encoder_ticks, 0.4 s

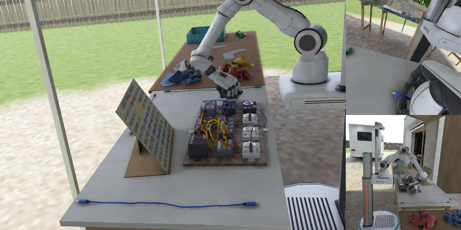R joints 21 47 97 -39 87 164, 428 -238 11, -7 -22 -97, -95 31 0, 0, tips 25 50 154, 26 79 157, 9 62 90, -14 59 80, -31 59 73. Torso joints 586. Base. Camera 318 1668 687, 21 -91 -36, -98 -18 -11
2292,2581,3155,1608,3042,3914,0,25,50,154,26,79,157,9,62,90,-14,59,80,-31,59,73,586,0,0,2048

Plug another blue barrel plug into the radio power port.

2283,2557,3161,1604,3068,3905,0,25,54,153,27,75,154,9,64,89,-14,60,80,-30,59,73,586,0,0,2048
